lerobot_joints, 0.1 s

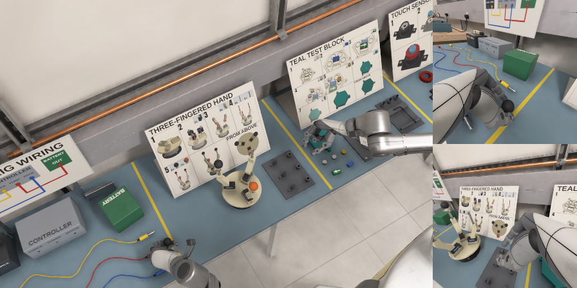R joints 17 58 -42 125 32 -41 80, 556 -181 197, 1 64 -77, 100 -1 0, 10, tips 15 32 134, 16 69 136, 7 47 80, -11 43 71. L joints 7 43 -38 90 -14 -41 129, 633 374 28, 51 -39 -77, -61 -79 0, 14, tips 15 -28 134, 16 -71 136, 7 -47 80, -11 -44 71. Torso joints 874. Camera 131 446 1407, 44 -27 -85, -59 -81 -5
{"right_j1.pos": 16.6, "right_j2.pos": 58.1, "right_j3.pos": -42.1, "right_j4.pos": 124.9, "right_j5.pos": 32.3, "right_j6.pos": -40.5, "right_j7.pos": 79.6, "right_grip.pos": 10, "right_thumb_x.pos": 15.5, "right_thumb_y.pos": 31.8, "right_thumb_z.pos": 134.2, "right_index_x.pos": 16.5, "right_index_y.pos": 68.9, "right_index_z.pos": 135.8, "right_middle_x.pos": 7.0, "right_middle_y.pos": 47.1, "right_middle_z.pos": 79.9, "right_ring_x.pos": -10.7, "right_ring_y.pos": 43.1, "right_ring_z.pos": 71.4, "left_j1.pos": 7.3, "left_j2.pos": 43.0, "left_j3.pos": -37.6, "left_j4.pos": 89.6, "left_j5.pos": -13.6, "left_j6.pos": -41.1, "left_j7.pos": 128.8, "left_grip.pos": 14, "left_thumb_x.pos": 14.9, "left_thumb_y.pos": -28.2, "left_thumb_z.pos": 134.2, "left_index_x.pos": 16.4, "left_index_y.pos": -71.1, "left_index_z.pos": 135.9, "left_middle_x.pos": 7.2, "left_middle_y.pos": -46.6, "left_middle_z.pos": 80.1, "left_ring_x.pos": -10.7, "left_ring_y.pos": -43.5, "left_ring_z.pos": 71.3, "t1.pos": 874.4}

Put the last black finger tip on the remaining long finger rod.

{"right_j1.pos": 16.6, "right_j2.pos": 58.1, "right_j3.pos": -42.1, "right_j4.pos": 124.9, "right_j5.pos": 32.3, "right_j6.pos": -40.5, "right_j7.pos": 79.6, "right_grip.pos": 9, "right_thumb_x.pos": 15.5, "right_thumb_y.pos": 31.6, "right_thumb_z.pos": 134.2, "right_index_x.pos": 16.3, "right_index_y.pos": 68.7, "right_index_z.pos": 135.7, "right_middle_x.pos": 6.8, "right_middle_y.pos": 47.2, "right_middle_z.pos": 79.8, "right_ring_x.pos": -10.6, "right_ring_y.pos": 43.2, "right_ring_z.pos": 70.6, "left_j1.pos": 7.3, "left_j2.pos": 43.0, "left_j3.pos": -37.6, "left_j4.pos": 89.5, "left_j5.pos": -13.6, "left_j6.pos": -41.1, "left_j7.pos": 128.8, "left_grip.pos": 11, "left_thumb_x.pos": 15.6, "left_thumb_y.pos": -30.6, "left_thumb_z.pos": 134.0, "left_index_x.pos": 16.5, "left_index_y.pos": -68.5, "left_index_z.pos": 134.7, "left_middle_x.pos": 7.2, "left_middle_y.pos": -46.6, "left_middle_z.pos": 78.1, "left_ring_x.pos": -10.7, "left_ring_y.pos": -43.5, "left_ring_z.pos": 69.3, "t1.pos": 874.4}
